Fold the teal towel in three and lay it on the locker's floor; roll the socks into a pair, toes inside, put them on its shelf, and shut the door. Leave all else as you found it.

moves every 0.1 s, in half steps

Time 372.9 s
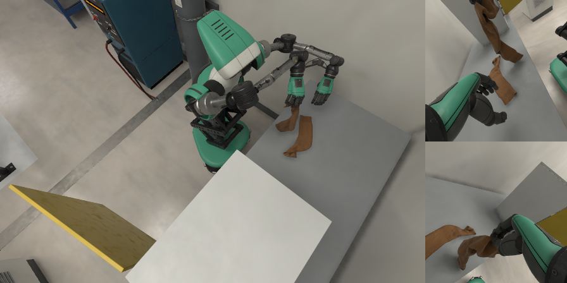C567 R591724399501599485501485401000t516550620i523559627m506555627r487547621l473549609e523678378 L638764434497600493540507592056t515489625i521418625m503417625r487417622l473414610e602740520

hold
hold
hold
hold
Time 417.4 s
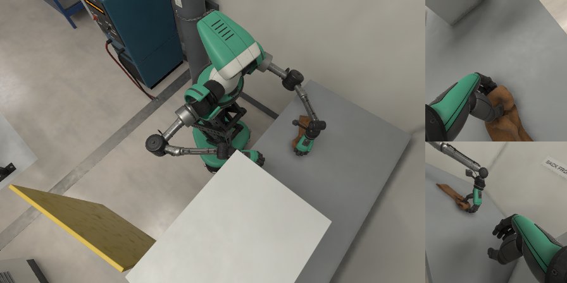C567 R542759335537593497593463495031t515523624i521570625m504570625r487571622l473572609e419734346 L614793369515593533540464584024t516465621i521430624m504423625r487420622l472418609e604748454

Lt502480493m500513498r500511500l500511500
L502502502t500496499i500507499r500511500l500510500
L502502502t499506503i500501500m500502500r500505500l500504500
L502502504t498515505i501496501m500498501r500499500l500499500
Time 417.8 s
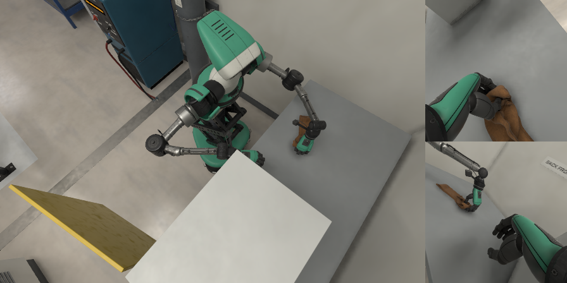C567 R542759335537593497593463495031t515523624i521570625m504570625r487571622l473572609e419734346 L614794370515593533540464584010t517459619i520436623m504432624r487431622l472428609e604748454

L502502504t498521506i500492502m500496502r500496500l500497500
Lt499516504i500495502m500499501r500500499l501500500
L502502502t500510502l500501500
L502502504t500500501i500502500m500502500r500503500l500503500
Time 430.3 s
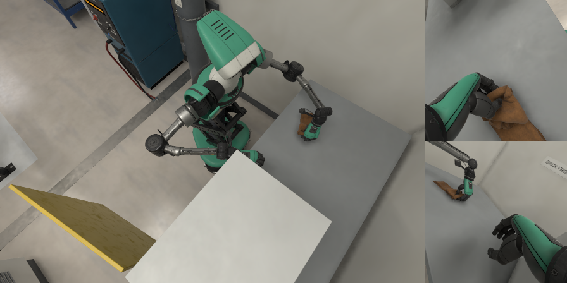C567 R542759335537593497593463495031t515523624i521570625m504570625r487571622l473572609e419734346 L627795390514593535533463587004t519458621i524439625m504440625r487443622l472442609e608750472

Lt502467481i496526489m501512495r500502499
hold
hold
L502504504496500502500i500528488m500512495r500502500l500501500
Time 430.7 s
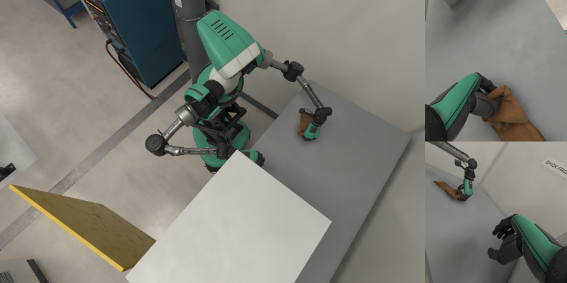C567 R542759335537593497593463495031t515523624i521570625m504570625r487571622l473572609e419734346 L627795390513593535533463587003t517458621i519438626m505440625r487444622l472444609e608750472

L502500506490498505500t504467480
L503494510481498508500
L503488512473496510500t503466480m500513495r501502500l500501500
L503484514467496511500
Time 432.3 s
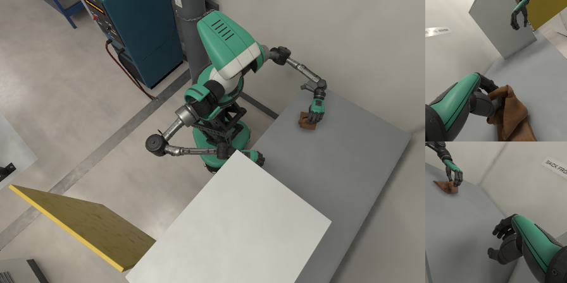C567 R542759335537593497593463495031t515523624i521570625m504570625r487571622l473572609e419734346 L632782406486585449523552582003t519456621i523437627m505440626r487448622l472447609e597759515

L515522559465500511500i496531486e462528529
L515530557467500511500
L512530553471500508500
L509528541477498508500r500501500
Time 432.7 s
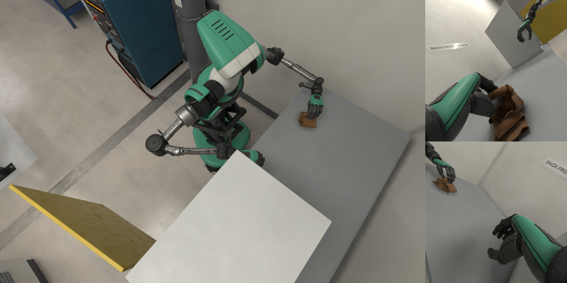C567 R542759335537593497593463495031t515523624i521570625m504570625r487571622l473572609e419734346 L634786415482572433518570569003t519456621i522437627m505440626r487448622l472447609e589765520

L506520530484500505500
L501510514492500503500
L500504504
hold
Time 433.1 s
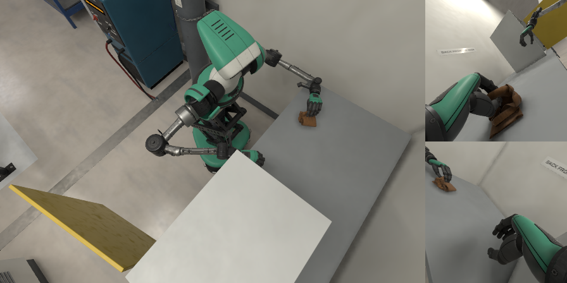C567 R542759335537593497593463495031t515523624i521570625m504570625r487571622l473572609e419734346 L636789420481564426516577562002t519456621i522437627m505440626r487449622l472447609e586769520

hold
hold
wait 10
L498494494508498497500
L497490490516498497500t501472484i498528488m499513494r500499500l500499500
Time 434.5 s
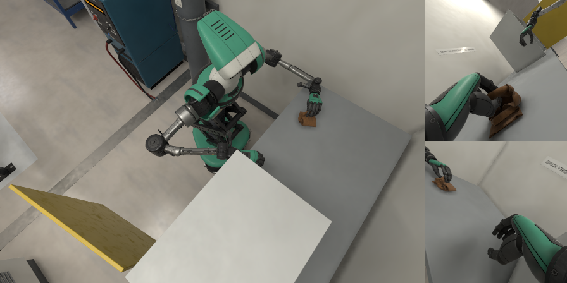C567 R542759335537593497593463495031t515523624i521570625m504570625r487571622l473572609e419734346 L635789420481565426516576563002t519456621i522437627m505440626r487449622l472447609e587768520

L498490494518496495500t498490496i499515494m499506497r500494500l499494500
L498494500518494495500t497506502i500506498m500501499r500492500l500493500
L498498504518494497500t497516503i500498499m501495499r501491499l500490500
L500498504518496497500t497510503i500502499m500500499r500495500l501495500
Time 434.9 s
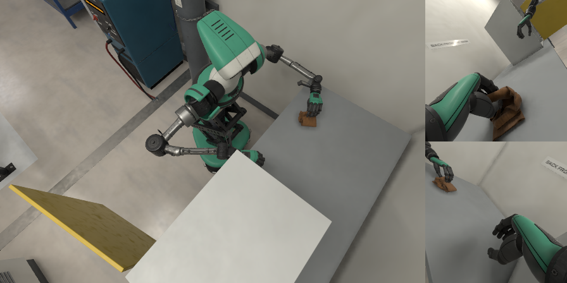C567 R542759335537593497593463495031t515523624i521570625m504570625r487571622l473572609e419734346 L635788420485575436516566573011t516464624i521438626m504438626r488441621l472439609e589762524

L500498504522496496500t498512501i500495499m500495499r500492500l500492500e513460517
L500496504524494494500t499505500i500498499m500498500r500496501l500496500
L500496506524494494500t500506499i500493500m500493500r500492500l500492500
L500498506524496496500t500500499i500498500m500498500r500498500l500497500
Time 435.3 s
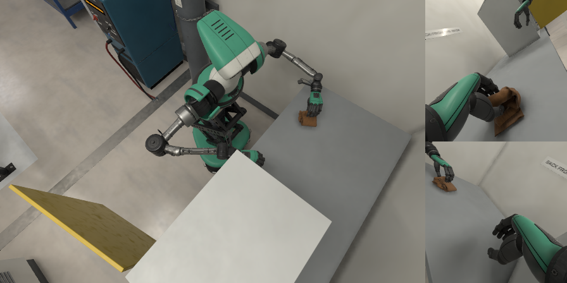C567 R542759335537593497593463495031t515523624i521570625m504570625r487571622l473572609e419734346 L635788421490585448515553583026t515475624i521434625m504434625r488434622l472432609e591754527

L500496504524496496500t500505500i500494500m500494500r500493500l500493500
L498496504524496496500t500502500i500497500m500497500r500497500l500497500
L498496504522496496500t500507500i500492500m500492500r500492500l500492500
L498496504520496496500t500502500i500498500m500498500r500498500l500498500
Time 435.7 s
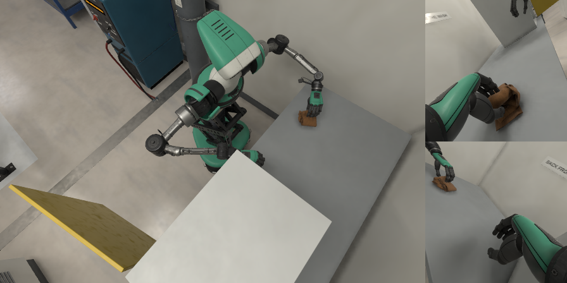C567 R542759335537593497593463495031t515523624i521570625m504570625r487571622l473572609e419734346 L635788422494592463514538591036t515478624i521428625m504427625r488427622l472425609e594748528

L500498506516496497500t500507500i500494500m500494500r500493500l501494500
L500498506512496497500t501503500i500498500m500498500r500498500l501498500
L500498506512498499500t501507500i500493500m500493500r500493500l500493500
L500498506512500499500t500502500i500498500m500498500r500498500l500498500
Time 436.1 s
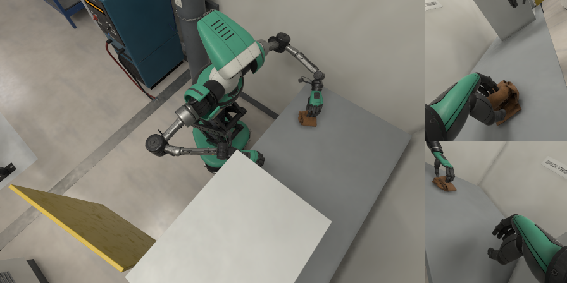C567 R542759335537593497593463495031t515523624i521570625m504570625r487571622l473572609e419734346 L635788424496596472512528595047t515484624i521422625m504422625r488422622l473419610e595745528

L500498504512500499500t500507500i500494500m500494500r500494500l500494500
L500500506510500499500t500502500i500498500m500498500r500498500l500498500
L500500506506500500500t500507500i500493500m500493500r500493500l500494499
L501502508t500502500i500498500m500499500r500498500l500499500
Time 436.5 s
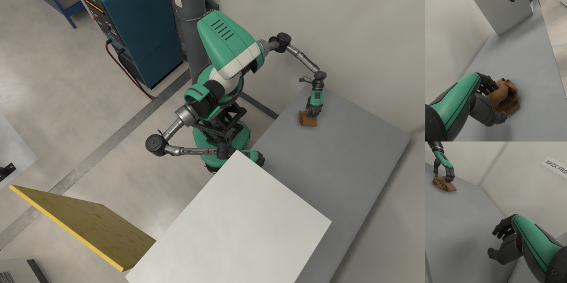C567 R542759335537593497593463495031t515523624i521570625m504570625r487571622l473572609e419734346 L636788425497598478513522597056t515489624i521418625m504417625r488417622l472415610e596744527

L500504506498500500500t500507500i500494500m500494500r500494500l501497500
L500506506494500500500i500495500m500495500r500495500l501498500
L501508508490500501500t500505500l500496499
L501508508486500501500l499497499
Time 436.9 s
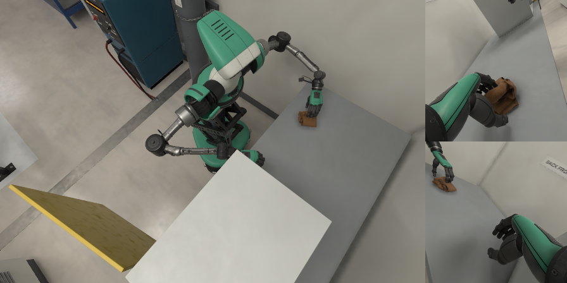C567 R542759335537593497593463495031t515523624i521570625m504570625r487571622l473572609e419734346 L636789426496597475513525596071t515496624i521410625m504410625r487410622l473410609e595743529

L500512506484500501500
L500514504482500501500e493500509
L500514502482500503500
L500512502486500503500i499500500
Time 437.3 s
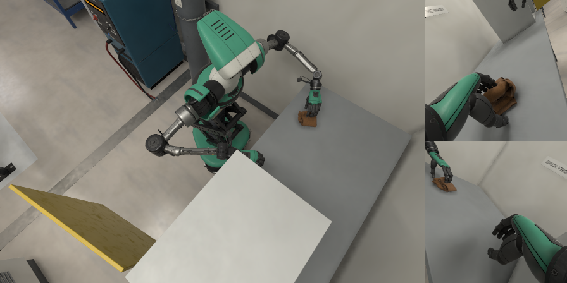C567 R542759335537593497593463495031t515523624i521570625m504570625r487571622l473572609e419734346 L636791427495594465512535593072t515497624i521410625m504409625r487409622l472409609e593743531

L500508500492500501500
hold
L498502500500500500500
hold
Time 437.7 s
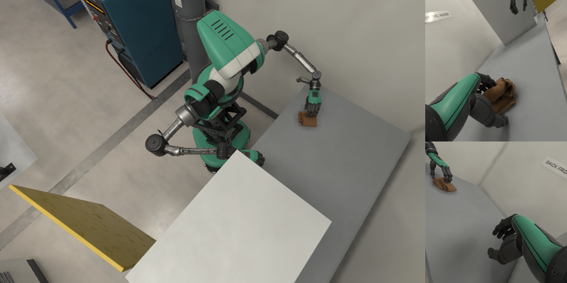C567 R542759335537593497593463495031t515523624i521570625m504570625r487571622l473572609e419734346 L636792427495592460512540591072t515497624i521410625m504409625r487409622l472409609e592744531

hold
L500504498498500502500t500497500i500502500m500503500r500502500l500501500
L500506496496498502500t501492501i500505501m500502500r500506500l500505501
L502508496496498500500t501476499i500512500m500506500l500504500
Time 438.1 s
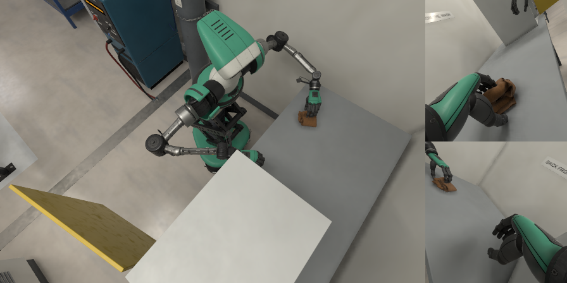C567 R542759335537593497593463495031t515523624i521570625m504570625r487571622l473572609e419734346 L636792426494591459511542590065t515492625i521413626m504411625r488413622l473415610e592745531

L502508496496500500500t502471496i500515499m500508499r500505500l500502499
Lt503464490i500521497m500513498r500505500l499502499
L500502496498500500500t499510501i500501500m500506500r500505500l499501499
L500502498498500500500i500494501m500502501l499501499
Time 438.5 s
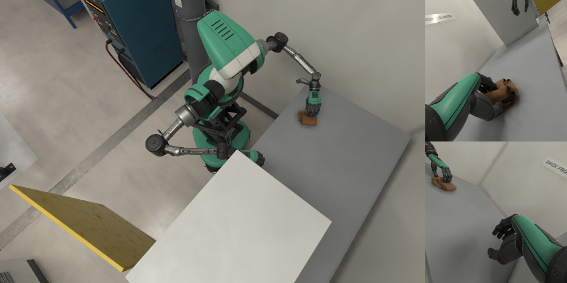C567 R542759335537593497593463495031t515523624i521570625m504570625r487571622l473572609e419734346 L636793426494590457511543589032t516471622i521426625m504422624r488419622l472417610e592747531

L500502498498500500500i500493501m500502501r500504500l500503500
L500502498498500500500t500506501m500504501
L500504496498500500500t500498500i500502500m500503500
L500506496496500500500t500492499i500504500r500506500l500506500
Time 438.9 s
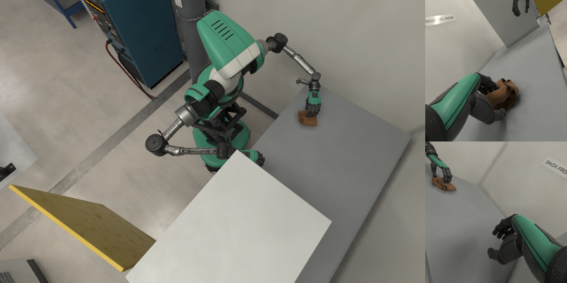C567 R542759335537593497593463495031t515523624i521570625m504570625r487571622l473572609e419734346 L636793425494589455511545589042t515481624i521423625m504424625r488423622l472421610e592748530

L500508496t502475494i500513498m500506498
L502506496t504461486i500521495m500511497r500505500l500505500
L502504496498500500500t504461482i499523493m500513496r500504500l500504500
Lt503474487i499519494m500512497r500506500l500506500
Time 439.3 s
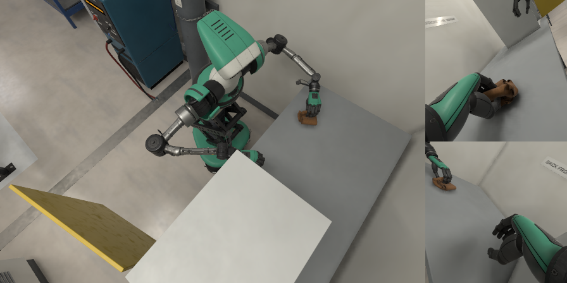C567 R542759335537593497593463495031t515523624i521570625m504570625r487571622l473572609e419734346 L636794424494588453511547588007t517455618i520434624m504431623r488430622l472428610e591750530

L500506498498500500500t503479489m500511497r500506500l500506500
L500506498498500500500t503478488i500521493m501512497r500506500l500505500
L500506496496500502500t503477487i500522493m501512497r500505500l500505500
L500506496m501512497r500505499
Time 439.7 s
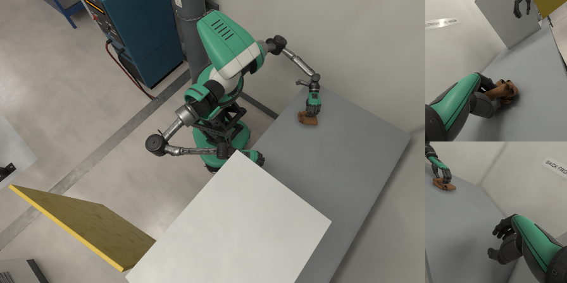C567 R542759335537593497593463495031t515523624i521570625m504570625r487571622l473572609e419734346 L636794424494587452511549587005t517454619i521434624m504434624r487435622l472434610e591751529

L500508496498500500500t503475486i499523492m500513496l500503500
L502510498t503474485i499524491r500504499l500502500
L502510498498500500500m501513496r500504500l500502500
Li500525491l500502500
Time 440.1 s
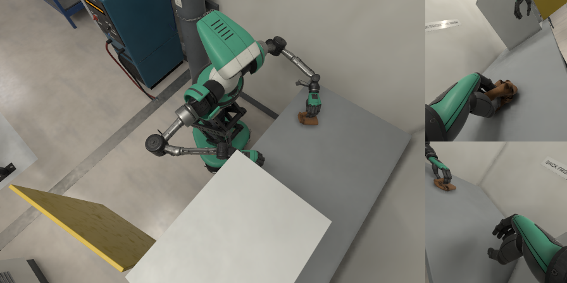C567 R542759335537593497593463495031t515523624i521570625m504570625r487571622l473572609e419734346 L636794423494586450511551585005t517454619i519434625m504435625r487438622l472438610e591752529

L500508498t503474484m501514495
Lr500503499
Lt504473484i502525490l501501500
Lr500503499
Li501526490m501514495
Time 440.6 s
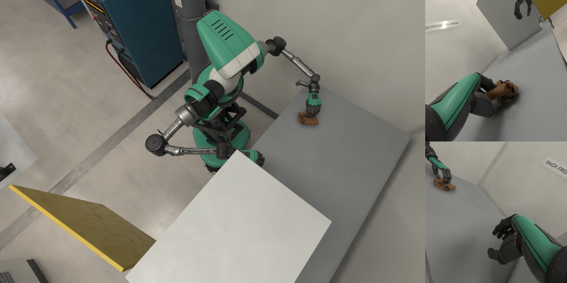C567 R542759335537593497593463495031t515523624i521570625m504570625r487571622l473572609e419734346 L636794423494586449511551585004t518454620i522434625m504436625r487439622l473439610e591753529

Lt503472483l500501500
Lr501503500
hold
L498506500m500515494
L498500498500500502500r500503499l500501500
L498490496498500502500
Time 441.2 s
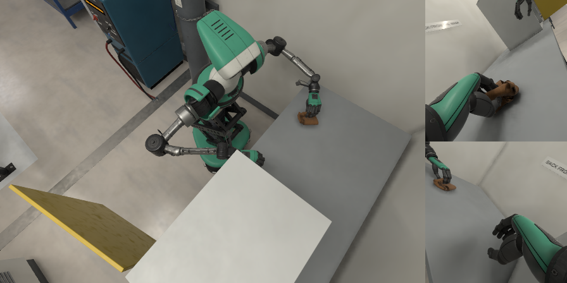C567 R542759335537593497593463495031t515523624i521570625m504570625r487571622l473572609e419734346 L637794423494586449511551585004t519455620i524435626m505436625r487440623l473440610e591753529

L498478494496498500500t502471482
L499464490492496501500
L497452486488494501500i496526489e501486508
L499446482486492501500e499486508
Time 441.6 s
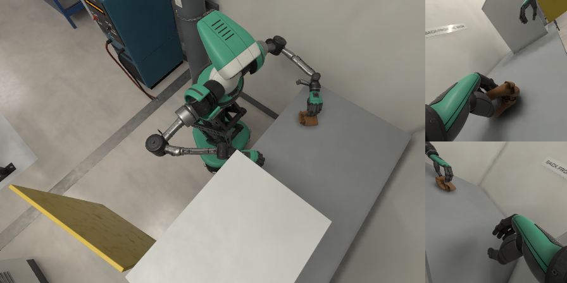C567 R542759335537593497593463495031t515523624i521570625m504570625r487571622l473572609e419734346 L636787421494583445508556583004t519455620i525436626m505436626r487442622l473441610e590751530

L496444480486492501500m500515494r500502500e497490508
L497452482486492501500t501470482i493525490l500501500e496496506
L497468488490494501500
L499482492494496500500m500516493r500502499
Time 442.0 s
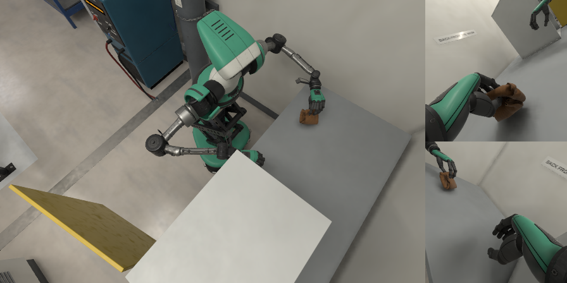C567 R542759335537593497593463495031t515523624i521570625m504570625r487571622l473572609e419734346 L636778417497578438503563578003t520455620i529437626m504436626r487443622l473442610e590749532

L500490496t501469481l500501500
L498496498498500500500m501516493
Lt501468481
L500500500i491525489
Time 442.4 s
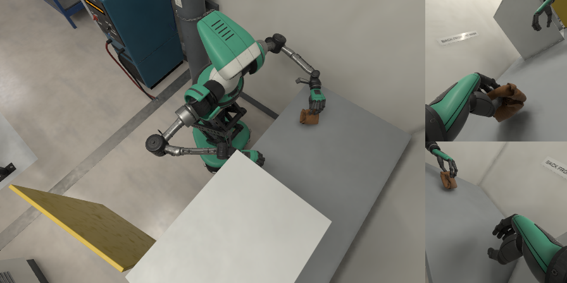C567 R542759335537593497593463495031t515523624i521570625m504570625r487571622l473572609e419734346 L636776417497577436502564577003t521455621i529437626m504437626r487444621l472443610e590750532

hold
Lt501468480i491526489m501516493r500501500l500501500
hold
Lm501517493
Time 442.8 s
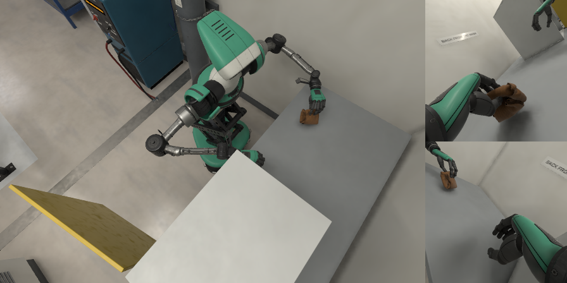C567 R542759335537593497593463495031t515523624i521570625m504570625r487571622l473572609e419734346 L636776417497577436502564577003t521455621i529437626m504437627r487445621l472443610e590750532

hold
Lr500501500
Lt500467480i490526489m500517492l500501500
hold
Li492528488m500517492
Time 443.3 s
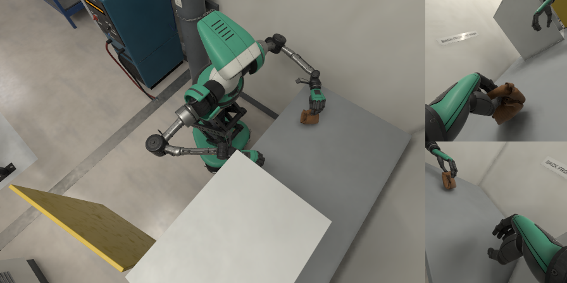C567 R542759335537593497593463495031t515523624i521570625m504570625r487571622l473572609e419734346 L636776417497577436502564577003t518454621i521435627m504437627r487446621l472444610e590750532

hold
Lt503468479i498530487
Lr500501500
hold
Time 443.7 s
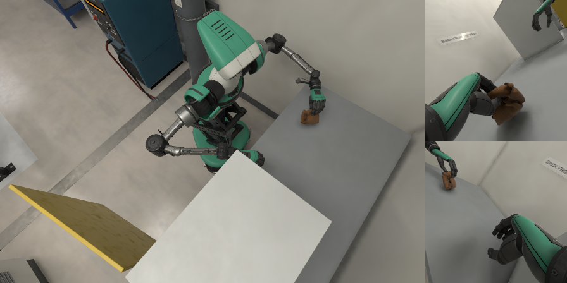C567 R542759335537593497593463495031t515523624i521570625m504570625r487571622l473572609e419734346 L636776417497577436503564577002t517454621i519435626m503438627r487447621l472445610e590750532

Lm502517492
hold
Rt500501500i500499500m500499500r500498500l500498500
R502488504t501502500i500499500r500496500l500497500 L500488494500496500500
R505472510500500502500t501514497i500494499m500497499r500495500l500495500 L497474486498492500500
R511444517502502504500t500503500i500497500m500497500r500497500l500497500 L494450470498486498500
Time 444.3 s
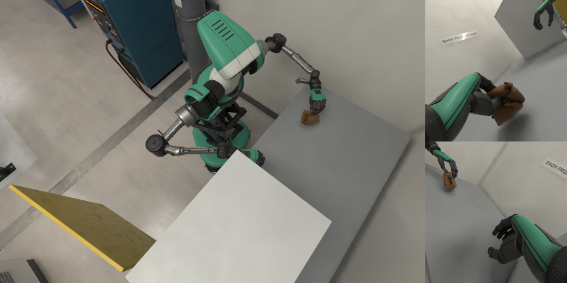C567 R542756336536593497593464495026t515528624i521568625m504568625r487567622l472569609e420734346 L636774415499577436501564577002t517454621i518435626m504438627r487447621l472445610e590748532

R516420525503504508500t500502501i500497501m500496501r500495500l500495500 L493430458496480498500
R520412526501506508500t500499502i500498501m500496501r500495500l500495500 L492420452496476498500
R518416525501504508500t500503500i500496500m500495500 L492426456496478500500
R516422525503504508500t500505499i500496499m500497499r500496500l500496500 L493430460496478500500
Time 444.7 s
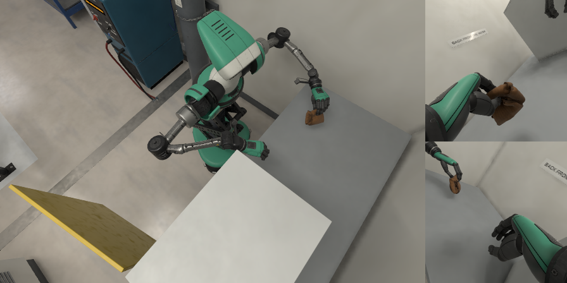C567 R546740340531595497595469492018t515531625i521564626m504563626r487561622l472564609e426725339 L634760407509576435490565575003t517454621i518435626m504438627r487447621l472445610e594738532

R514430521503504508500t502519494i500489497m500494498r500497500l500497500 L494438470496480500500
R514440519500504506500t500503500i500496500m500496500 L494444480496482498500
R511444517500502504500i500498501 L493452485498484498500
R514440519500502504500t500502500i500499500m500499500r500497500l500497500 L493448487498482500500
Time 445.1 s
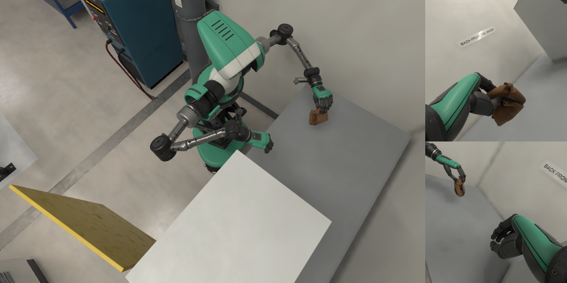C567 R548727345527596497596473489005t515538623i521558625m504558625r487559622l472561609e433716335 L633749402517575436481567572003t516454621i518435626m504437627r487447621l472445610e596732530

R518422523501504508500t500498501i500499500m500498500 L493436493498472500500
R520404528501506510500t500501501i500496500m500496500r500495500l500495500 L496422498496464498500e505524488
R523396532501506510500t499500502i500498501r500495500l500495500 L498414502496458498500e514532475
R521406530501504508500t500503500i500496500m500495500r500495500 L498414504496458498500
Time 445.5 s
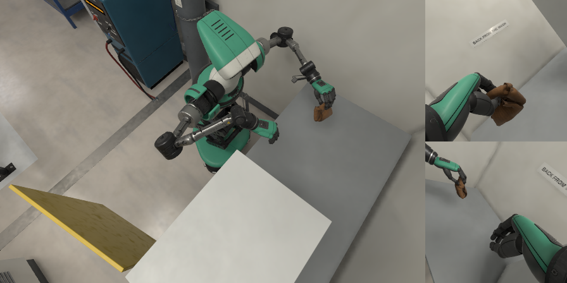C567 R552709350521598497597479485001t515538624i521555625m504555625r487553622l472555609e443702333 L633734401532574440466568565003t516454621i518435626m504437627r487447621l472445610e598736528

R516432523502504506500t500505500i500495500m500496500l500497500e548456500 L496412502498458498500
R509454513502502504500t501512496i500494498m500497499r500499500l500499500 L494412500498458498500
R504478504t503525489i499487494m500494497 L492414501498460498500
Rt503528486i498485493m501493496 L492418501498460498500
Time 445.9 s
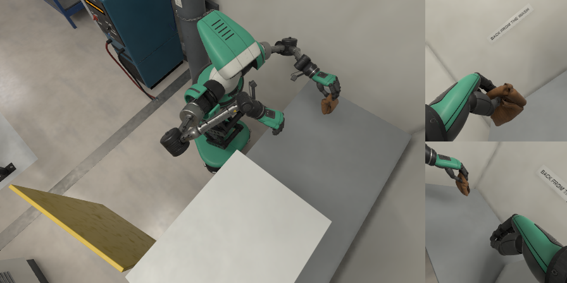C567 R554699353517598498597482484000t515545623i521552625m504551624r487551622l472553609e451695334 L633717402548572450450570551003t515454621i519435626m504437627r487447621l472445610e605742513

Rt502517493i499489496m500496498 L494420500500462498500
Rt502506498i501493498m500499500 L494426500500464498500
Rt501499500i503497499m500501501 L496444500502472498500
L496464498502482498500
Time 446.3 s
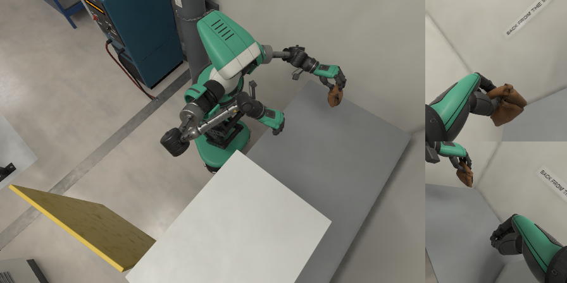C567 R554699353518598498597482484000t514545623i521553626m504551625r487551622l472553609e451695334 L632702403560571462440571537003t515454621i519435626m504437627r487447621l472445610e612739494

Ri500498499 L498482500
hold
hold
Rm500499499
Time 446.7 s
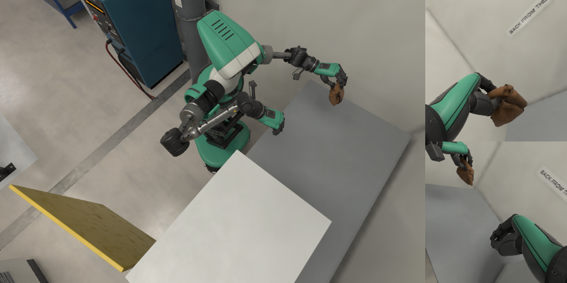C567 R554699353518598498597482484000t515544623i522553626m504551625r487551622l472553609e450695334 L632700403561571465439571535003t515454621i519435626m504437627r487447621l472445610e612737491

hold
B499500500
B494497498
B484493494
B473488490
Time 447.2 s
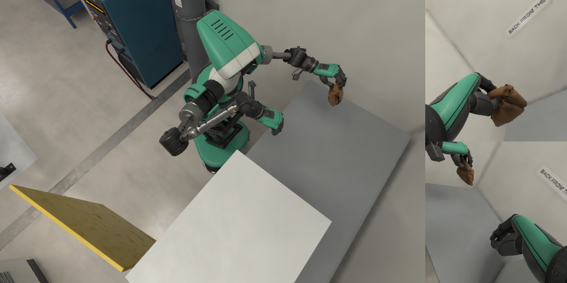C567 R553699353517598498597483483000t515543623i522553626m504551625r487551622l472553609e447695335 L631701403561571464439570536003t515454621i519435626m504437627r487447621l472445610e610737491

B463484486
Ri500497499 B454480483
B447477481
B443475479
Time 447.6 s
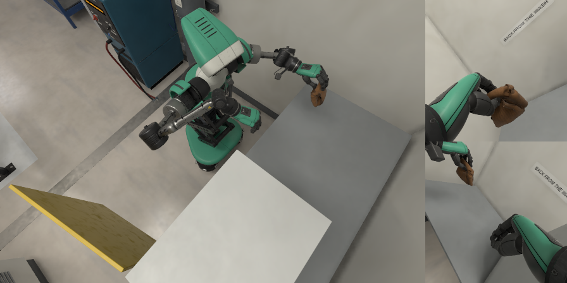C567 R532699356517598497596482479000t515543623i522553626m504551625r487551622l472553609e423695342 L612700402560571462441571538003t515454621i519435626m504437627r487447621l472445610e593737491

B440474478
B439474478
B441475479
B446477480
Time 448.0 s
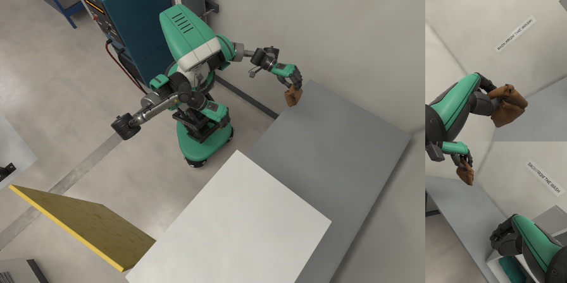C567 R500699361517598496595482474000t515543623i522553625m504551625r487551622l472553609e391695355 L583700403557571458443571542003t515454621i519435626m504437627r487447621l472445610e570737493

B452479482
Rt501502499 B461482485
B470487489
Ri499497499 B481492493
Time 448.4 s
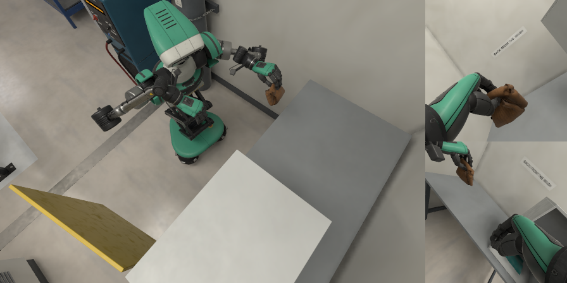C567 R476699367518598495593482469000t515543623i522553625m504551624r487551622l472553609e370695364 L561700405555570456445571544003t515454621i518435626m504437627r487447621l472445610e554737494

B492496497
B500493496
B504484492
B506472486
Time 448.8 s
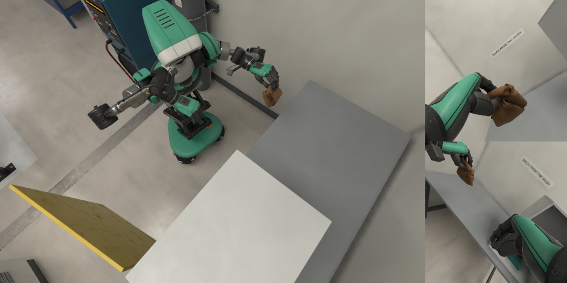C567 R472699367517598494593482468000t515543623i521553625m504551624r487551622l472553609e365695364 L557700404554571455445571545003t515454621i518435626m504437627r487447621l472445610e551737491

B509461480
B510451474
L494498495500498500500 B512444470
B513438467
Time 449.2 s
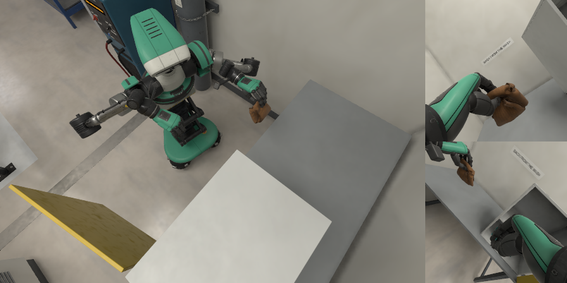C567 R451699348517598494590482461000t515543623i521553625m504551624r487551622l472553609e345695353 L538700378551571451449571549003t515454621i518435626m504437627r487447621l472445610e540737467

B514433465
B513430464
B513430464
B513432464
